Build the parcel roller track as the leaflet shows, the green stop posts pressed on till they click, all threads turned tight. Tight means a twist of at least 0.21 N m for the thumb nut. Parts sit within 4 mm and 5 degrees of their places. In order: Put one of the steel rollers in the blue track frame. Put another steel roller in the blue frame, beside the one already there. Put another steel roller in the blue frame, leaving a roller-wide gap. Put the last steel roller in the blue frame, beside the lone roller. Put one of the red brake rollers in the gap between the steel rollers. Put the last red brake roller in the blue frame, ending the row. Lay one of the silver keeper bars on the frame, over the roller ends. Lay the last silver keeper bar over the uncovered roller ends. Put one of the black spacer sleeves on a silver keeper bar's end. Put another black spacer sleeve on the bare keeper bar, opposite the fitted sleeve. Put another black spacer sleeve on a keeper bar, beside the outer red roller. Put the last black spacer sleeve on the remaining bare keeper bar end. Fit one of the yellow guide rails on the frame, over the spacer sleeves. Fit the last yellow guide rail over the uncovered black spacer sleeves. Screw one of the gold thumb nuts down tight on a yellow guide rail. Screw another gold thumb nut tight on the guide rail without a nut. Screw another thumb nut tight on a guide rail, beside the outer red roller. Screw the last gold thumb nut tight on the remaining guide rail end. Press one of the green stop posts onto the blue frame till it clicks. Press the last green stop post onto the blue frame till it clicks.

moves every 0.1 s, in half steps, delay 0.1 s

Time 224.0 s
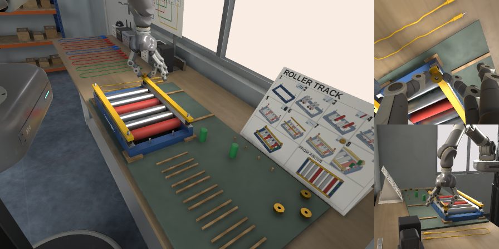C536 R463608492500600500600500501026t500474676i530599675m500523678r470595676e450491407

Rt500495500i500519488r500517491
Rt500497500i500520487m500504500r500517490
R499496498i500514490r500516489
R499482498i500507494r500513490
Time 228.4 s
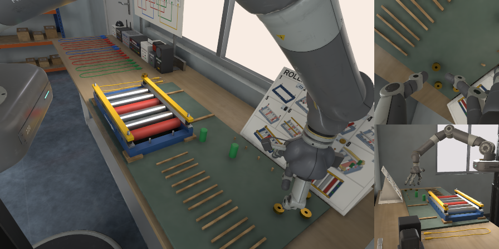C536 R578615338500600500529500596038t500468676i530624657m500529678r470623659e501490310

R499542498
R499550498
R500544500
R498536501
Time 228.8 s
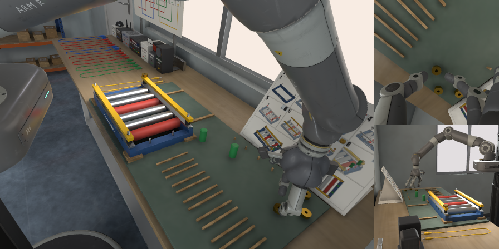C536 R577621338500600500528500596038t500468676i530624657m500529678r470623659e503494310

R500524500
R500512500
R500504500
hold
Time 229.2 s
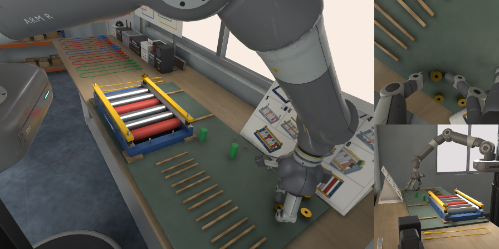C536 R577628338500600500528500596038t500468676i530624657m500529678r470623659e505498311

hold
R500500500t500504500m500495500r500502498
Rt500505500m500494500
R500502500500502500500m500494500
Rt500505500m500494499
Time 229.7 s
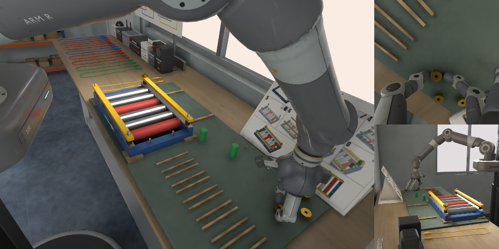C536 R577628338500600500528500596032t500471676i530624657m500526678r470622659e505498311

R500500500t500504500m500494499
Rt500501500m500498500
Rt500504499i500498502m500493498r500502498
Rt500509497i500493506m500485495r500498502
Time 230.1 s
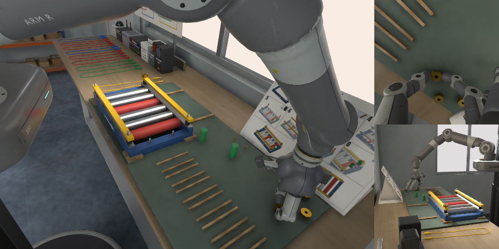C536 R577629338500600500529500596025t500474676i530624657m500522678r470622660e505498311

Rt500513495m500479491r500494505
Ri500492506m500481492r500492506
R500496500t500514495i500492506m500480492r500492506
R500484500i500492506r500494504e497494490
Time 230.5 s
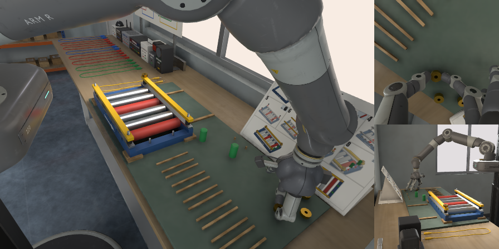C536 R577629338500600500529500596022t500475675i530617663m500520677r470615665e505498311

R498468501t500513496i500492505r500498501e491480489
R487452509500498500500i500492505
R473446520500494500500i500492505r500503498
R448454541500486500500i500492505
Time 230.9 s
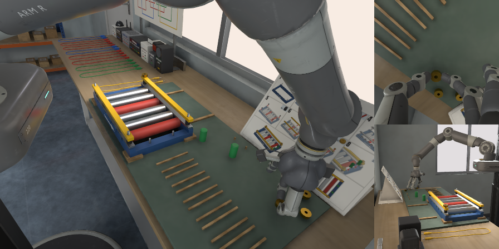C536 R577624338500600500528500596021t500475675i530608669m500520677r470605672e503494309

R426466558501476502500i500493504r500504497
R411476568501462502500
R406482569498452501500
R408486571498446501500
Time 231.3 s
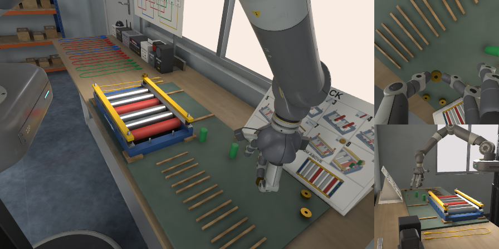C536 R561614350501600500509499600021t500475675i530599675m500520677r470603673e497480312

R409488569500444503500
R409488569501444502500
R406488569501444502500e481474518
R406486569498444501500e484478521
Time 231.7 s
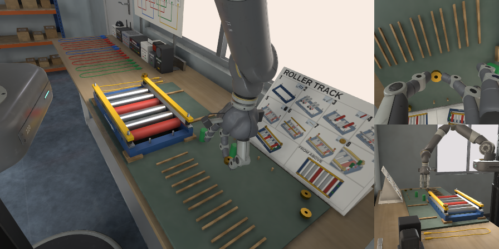C536 R541611366501600500467500594021t500475675i530599675m500520677r470602674e492471317

R409486569498444501500i500498500e485478529
R408488571501444502500
R408488571501444502500i500498501
R408488568500444503500
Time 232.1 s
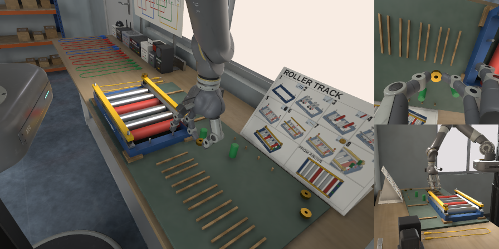C536 R520608382501600500430500571021t500475675i530596675m500520677r470602674e488466323

R409486569500444500500
R409486569500444500500
R408488571501444502500
R408488571500446503500
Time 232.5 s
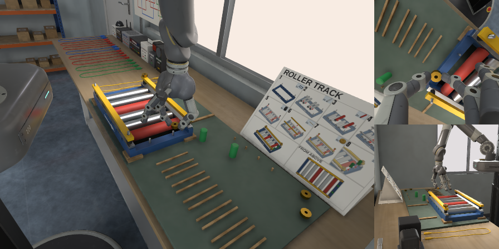C536 R500606397501600500406501535021t500475675i530596676m500520677r470602674e485463333

R409486569498446501500
R406486569501444502500e495506549
R406488569501444502500e496510548
R409488569501444502500e493512556
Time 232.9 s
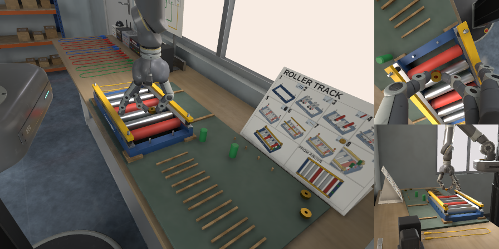C536 R479603413500600500400500492021t500475675i530596676m500520677r470602674e483463344

R409488569501444502500e488512560
R409488569500444500500e488514563
R408486571500444500500e485518565
R408486571503446500500e480520567
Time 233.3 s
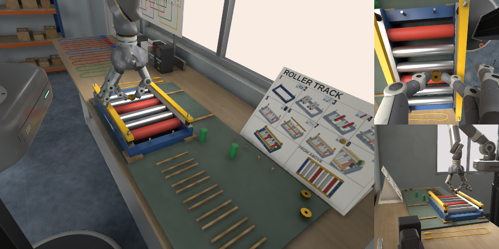C536 R459600428500600500413500450021t500475675i530596676m500520677r470602674e480466357

R406488569503446500500e478520566
R408488568501444502500e475524569
R409486569500446500500e467526570
R411490568500456500500
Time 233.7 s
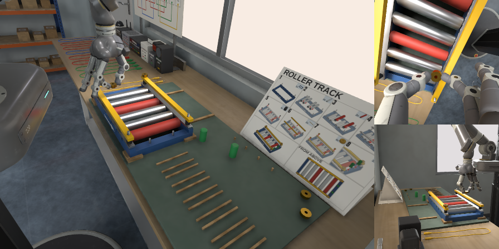C536 R438597444500600500442500418021t500475675i530596676m500520677r470602674e475470372

R411494565503466500500
R426504555503478500500
R447514540500490500500
R471524522
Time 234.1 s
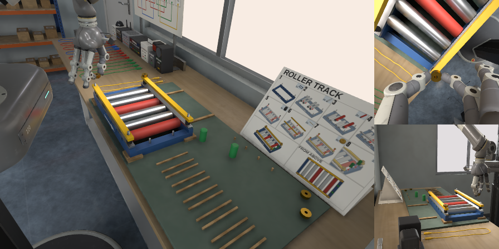C536 R419597458500600500467500406021t500475675i530596676m500520677r470602674e466476387

R491530508503500500500
R500518500
hold
hold
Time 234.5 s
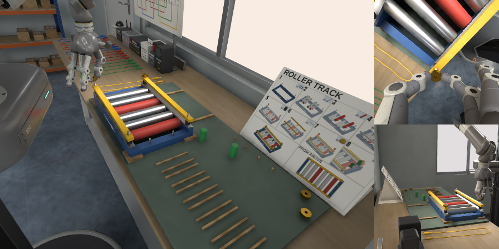C536 R416602461500600500468500405021t500475675i530596676m500520677r470602674e464480392

R500500500
hold
R502502499
R502504499
R503504500
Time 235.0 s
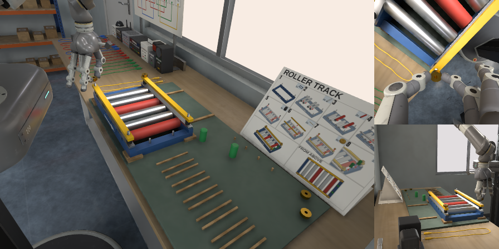C536 R416602461500600501468501405021t500475675i530596676m500520677r470602674e464480392

R501504502
R500508500498500501500t500514495i500499500m500481493
R500510500
R500510500
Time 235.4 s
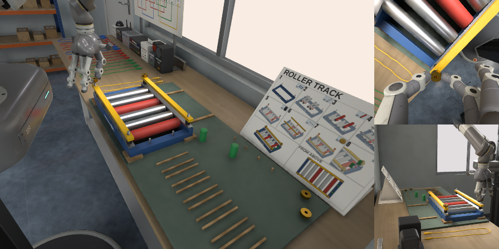C536 R416603461500600500468500405021t500475675i530595676m500520678r470602674e464481393

R500508500
R500510500
R500510500
R500508497
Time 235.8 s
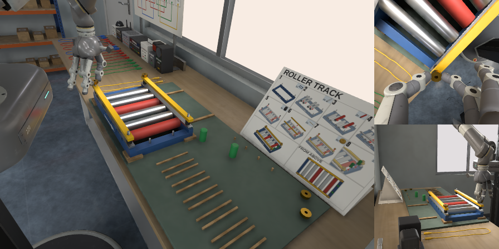C536 R416606461500600500468500405021t500476675i530595676m500520678r470602674e464483394

hold
R500500500
hold
hold
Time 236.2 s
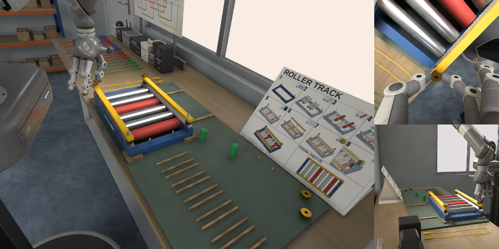C536 R416606461500600500468500405021t500476675i530595676m500521678r470602674e464483394

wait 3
R499500498500518500500
R499500498500542500500
R499500498499568498500e470474505
R499500498499588498500
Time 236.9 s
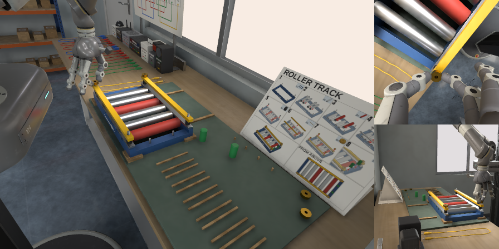C536 R416606461499600500454500411021t500476675i530595676m500520678r470602674e464482394

R499500498500596500500
R499500498500598500500
R499500498500598500500
R499500498500596500500
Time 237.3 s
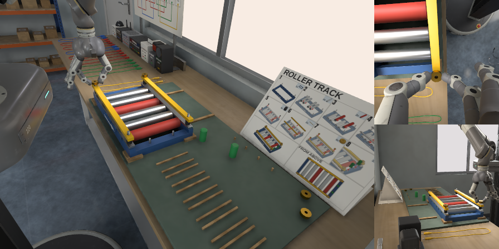C536 R416606461500600499407499464021t500476675i530595676m500520678r470602674e457477395

R499500498500598500500
R499500498500598500500
R499500498500598500500
R499500498500600500500e477488501
